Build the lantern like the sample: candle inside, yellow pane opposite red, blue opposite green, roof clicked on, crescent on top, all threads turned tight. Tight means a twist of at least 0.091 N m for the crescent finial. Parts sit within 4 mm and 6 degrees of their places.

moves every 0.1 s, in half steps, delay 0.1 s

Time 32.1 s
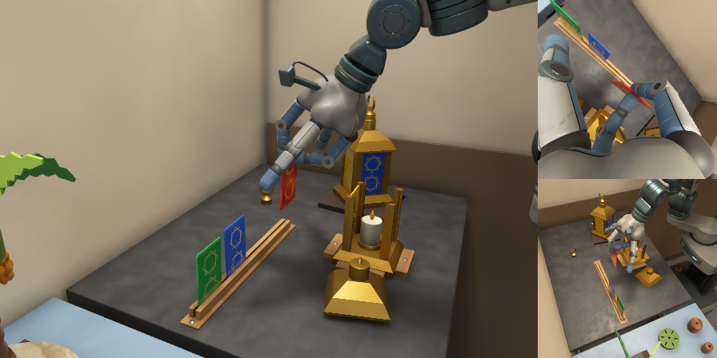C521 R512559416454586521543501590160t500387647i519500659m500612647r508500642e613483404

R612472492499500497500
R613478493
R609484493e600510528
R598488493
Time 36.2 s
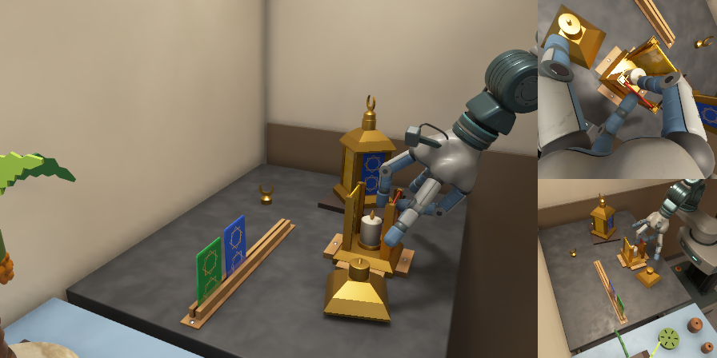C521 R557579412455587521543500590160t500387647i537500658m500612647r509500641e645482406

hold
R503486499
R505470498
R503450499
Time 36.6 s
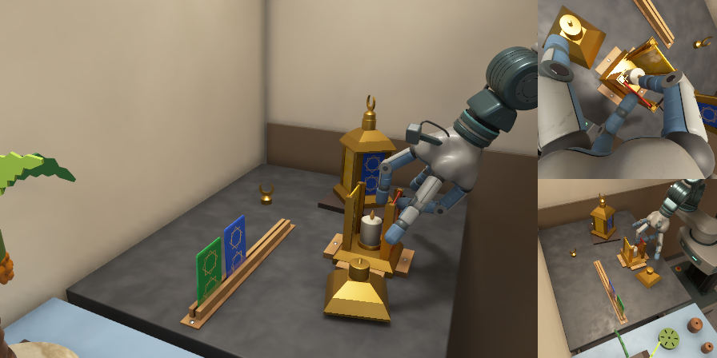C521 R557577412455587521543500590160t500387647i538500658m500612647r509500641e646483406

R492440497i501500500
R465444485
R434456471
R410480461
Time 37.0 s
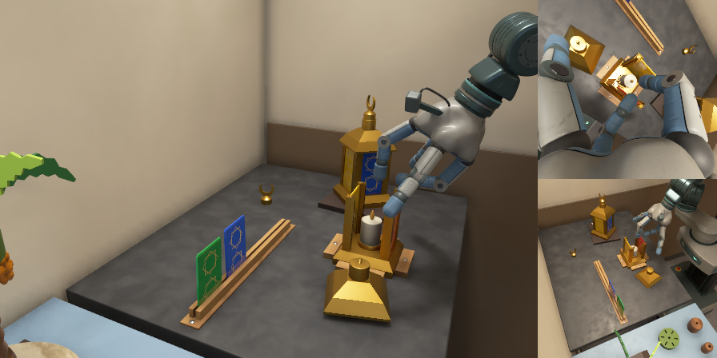C521 R553566410455587521543501590160t500387647i539500658m500612647r509500641e649483407

R401500457
R399510456
R397512456
R397512456
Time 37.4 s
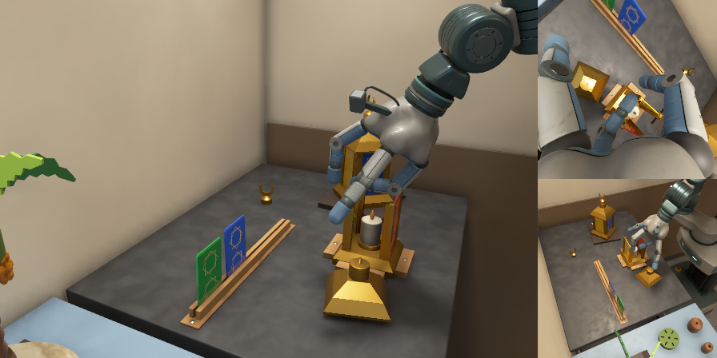C521 R535565402456587521543500590160t500387647i539500658m500612647r509500641e628483404

R397512456i500500499
R397512456
R397512456
R396512458
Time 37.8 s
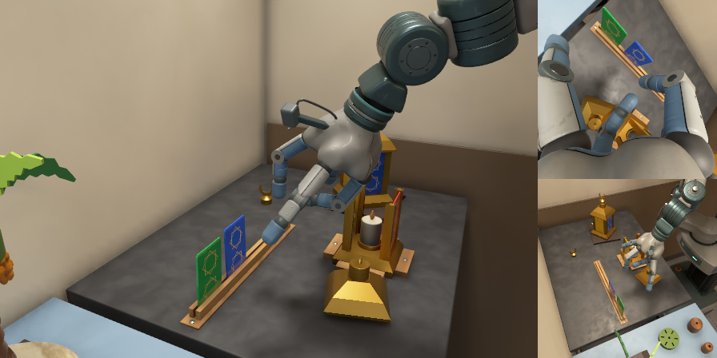C521 R513568393456587521543500590160t500387647i539500657m500612647r509500641e605486397

R400512459
R408512462501500503500
R421516467
R441522474e445532476
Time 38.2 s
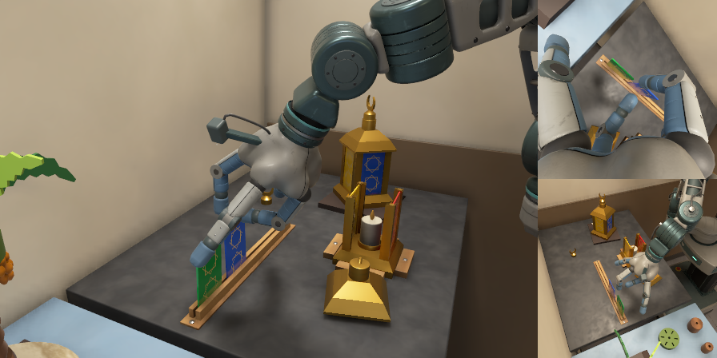C521 R490571383456587521543500590160t500387647i539500657m500612647r509500641e585492389

R461526484
R481516493
hold
R500500500
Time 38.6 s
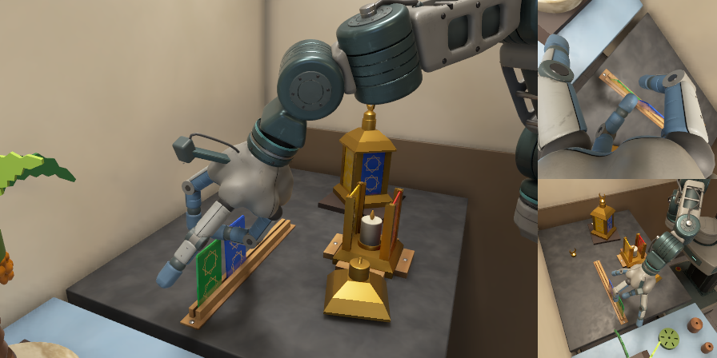C521 R483575380456587522543500590160t500387647i539500657m500612647r509500641e576498385

hold
hold
R501518503
R500534504
R500540504
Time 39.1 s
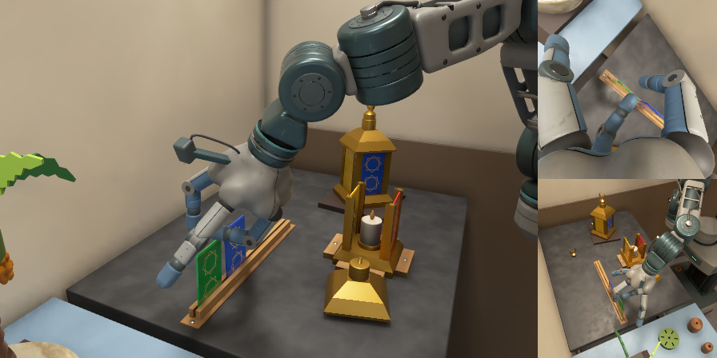C521 R483576380455587521543500590160t500387647i539500657m500612647r509500641e576498385

R499536502
R499530502
R495520502
R496510500
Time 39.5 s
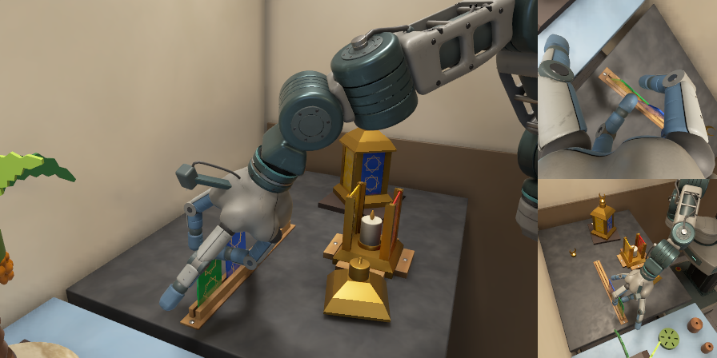C521 R483584381456587522543500590160t500387647i539500657m500612647r509500641e574500385

hold
hold
hold
Ri489500501
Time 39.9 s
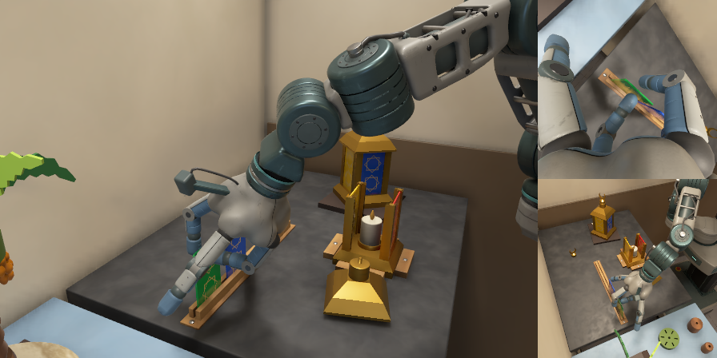C521 R482585381455587521543500590160t500387647i539500657m500612647r509500641e574501385

Ri491500502
Ri491500502
Ri489500500
Ri488500499
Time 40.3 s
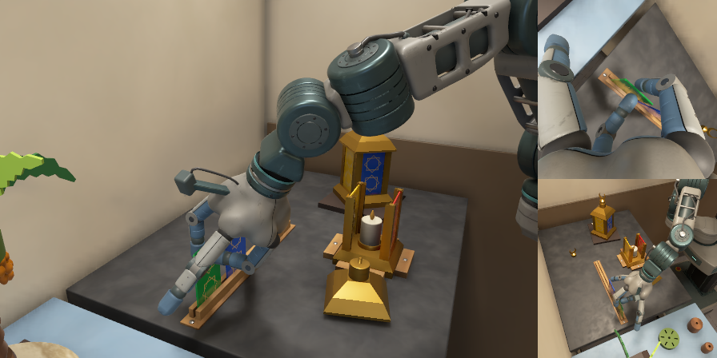C521 R482585381455587521543500590160t500387647i530500659m500612647r509500641e574501385

hold
Ri495500499
Ri493500498
Ri490500496
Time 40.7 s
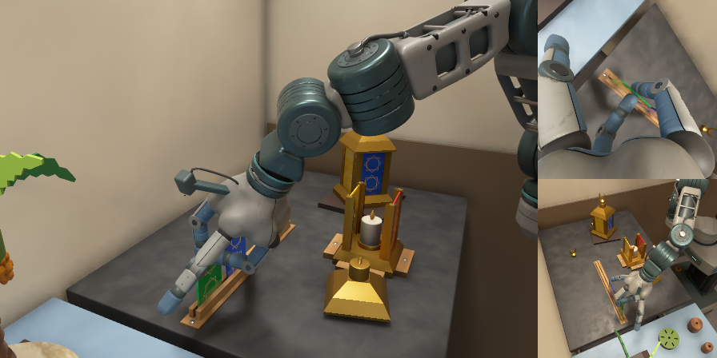C521 R482585381455587521543500590160t500387647i521500659m500612647r508500641e574501385

Ri488500495r501500499
Ri487500494r502500499
Ri486500493
Ri486500492r504500498
R500490500
R500472500500502500500
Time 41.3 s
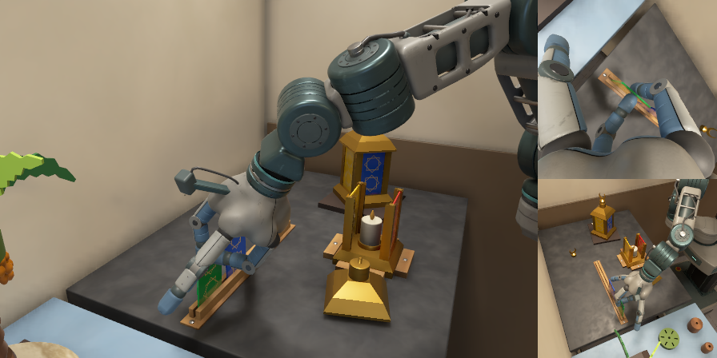C521 R482585381455587522543500590160t500387647i519500658m500612647r508500642e574501385

R501450503500510500500
R505436504500522500500
R514430507500532500500i498500499r501500499
R523430513500538500500i496500499
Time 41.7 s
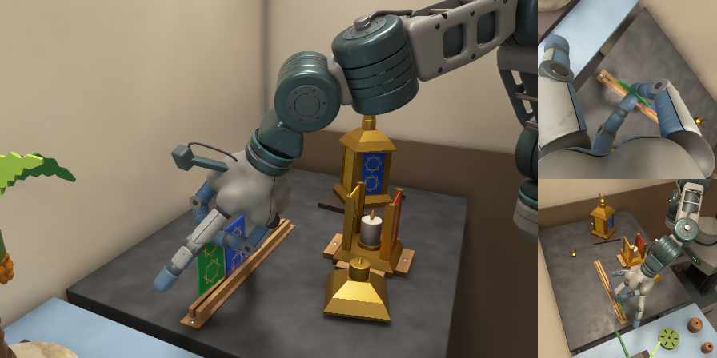C521 R483576381457587525550500587160t500387647i520500658m500612647r508500642e575498384

R533438521500538500500i494500498r502500498
R542446526501538498500i491500497
R550454533503538499500i490500495r503500498
R555462535503538499500i488500494
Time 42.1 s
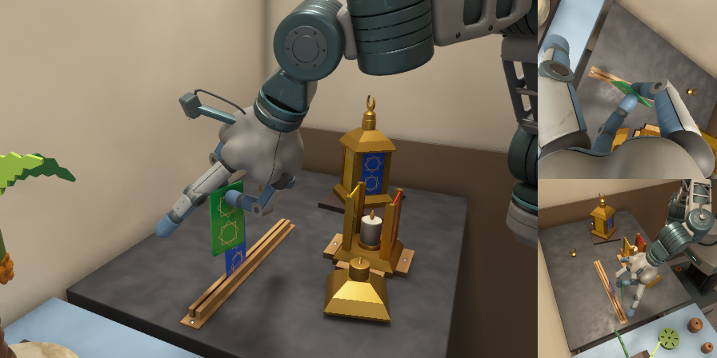C521 R488564384464587533569501573160t500387647i520500659m500612647r508500642e576495382

R558472538501538498500
R560478539501538498500
R562482540503538499500
R562486540503538499500
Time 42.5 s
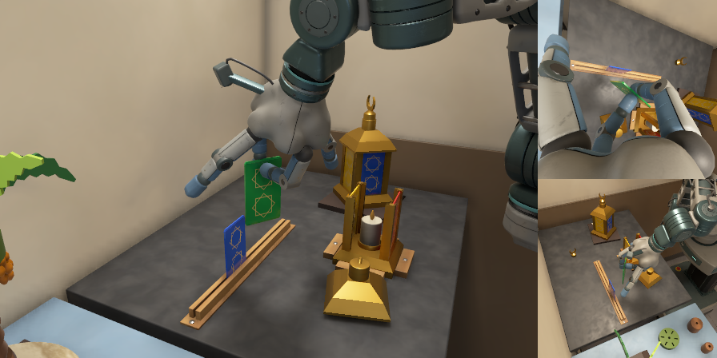C521 R502556393476587542587501549160t500387647i519500658m500612647r508500642e579492382

R561488542502538501500
R563492542501538498500e514478509
R563490542501538498500e516476510
R564492541501538498500e516480510
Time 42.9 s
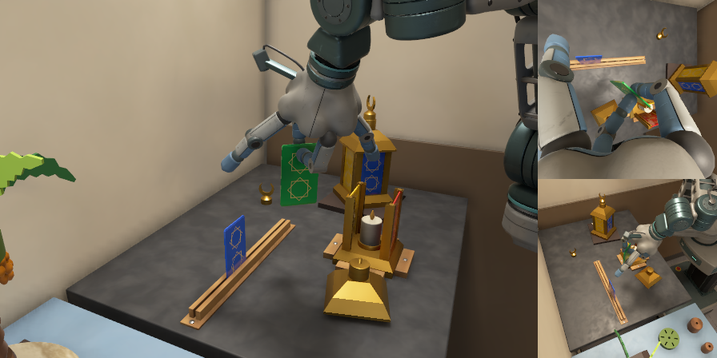C521 R515553402488587548597501524160t500387647i519500658m500612647r508500642e582489384

R563492542501538498500e516486510
R563492542501536498500e514488507
R561492542501536498500e516488504
R561490542503538499500e517488495
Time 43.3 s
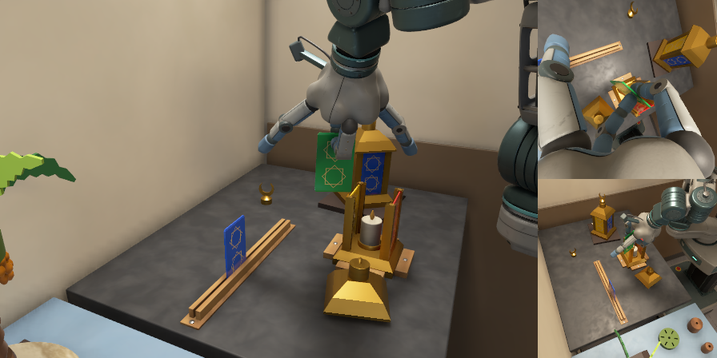C521 R527551409500587549600500500160t500387647i519500658m500612647r508500642e586485386

R561492542501538498500e518488485
R562494540501536498500e518494479
R557500536501534498500e514498480
R545510529503528499500e509500486
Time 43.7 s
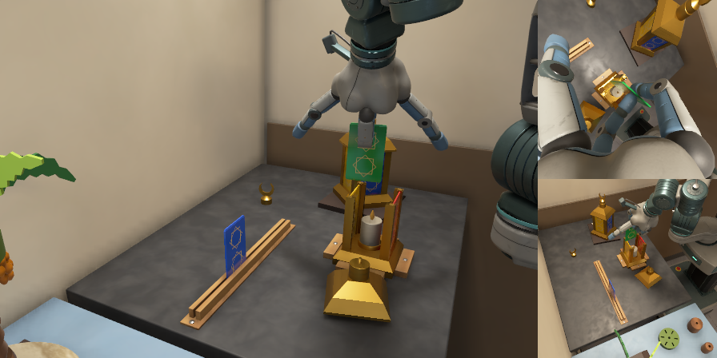C521 R542549419514587547596500471160t500387647i519500658m500612647r508500642e591483384

R527512519503520499500e505500493
R512508509e501500496
hold
hold
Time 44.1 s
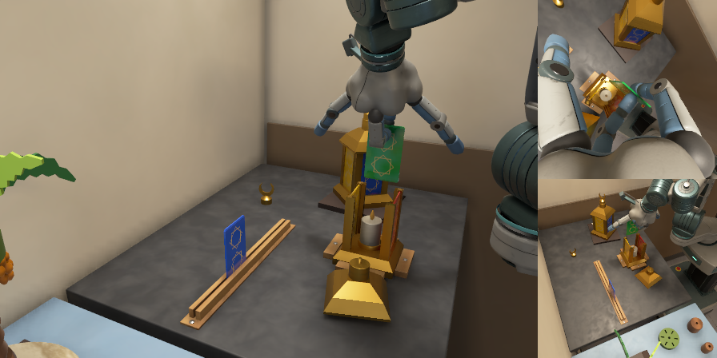C521 R549551423521587545590500457160t500387647i519500658m500612647r508500642e592483383

hold
R499504502
R497510501
R498516499e503500492
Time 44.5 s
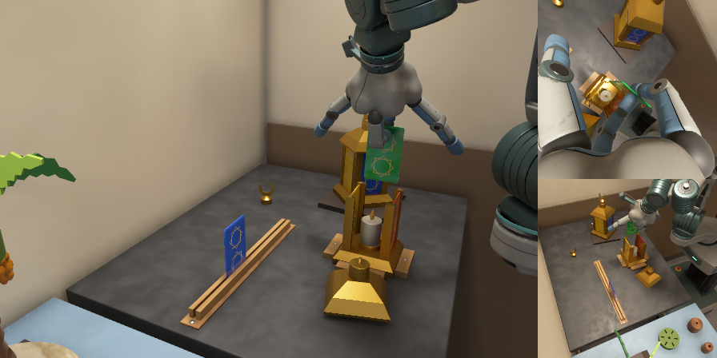C521 R549552423522587545590500457160t500387647i519500658m500612647r508500642e592483383

R500518500e506500489
R501520498
R500522500
R500528500
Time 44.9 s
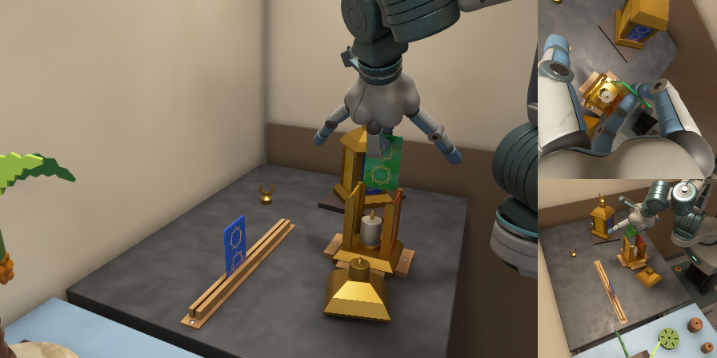C521 R549556423522587545590500457160t500387647i519500658m500612647r508500642e592483381

R500534500
R500538500
R500542500
R500544500
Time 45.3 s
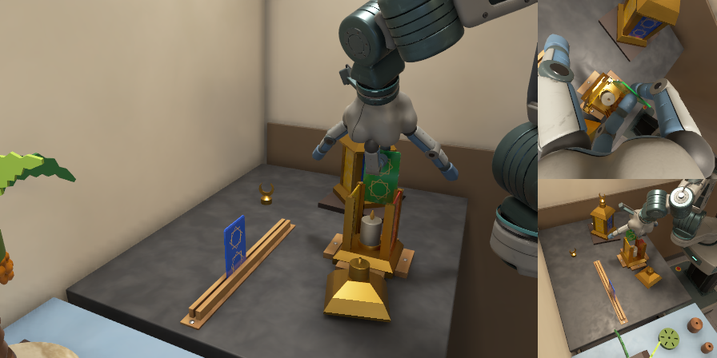C521 R549564423522586545590500457160t500387647i519500658m500612647r508500642e593483382

R500544500
R500540500
R500536500
R500532500
